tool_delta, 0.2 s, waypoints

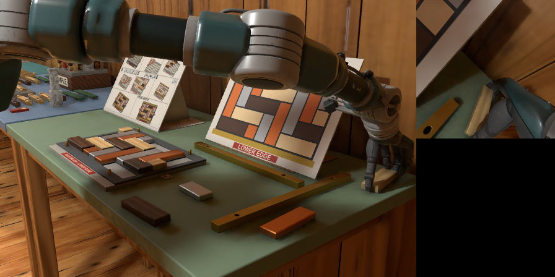R 378 364 894, 2 100 2, 67 -3 74, 96, tips 15 -17 120, 21 109 123, 4 110 124, -12 102 121, -27 99 105. Base. Camera 1232, 0 29 96, 100 2 0

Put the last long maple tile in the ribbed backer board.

R499488501500500500500t499508502i500489504m500494501r500501500l500503499 B500500500
